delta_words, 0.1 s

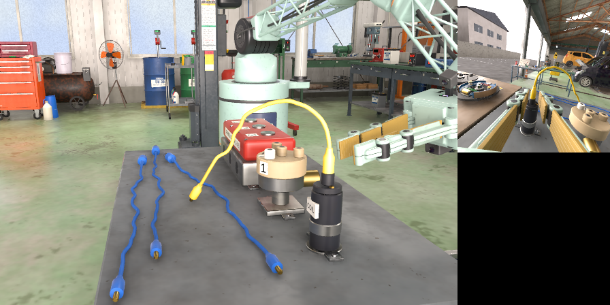R 210 169 673, -89 18 -43, -44 0 90, 29. Camera 331, 0 25 97, 100 1 0

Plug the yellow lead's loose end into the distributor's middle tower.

R right 4 up 1 away 2 tipaway 0 close 1
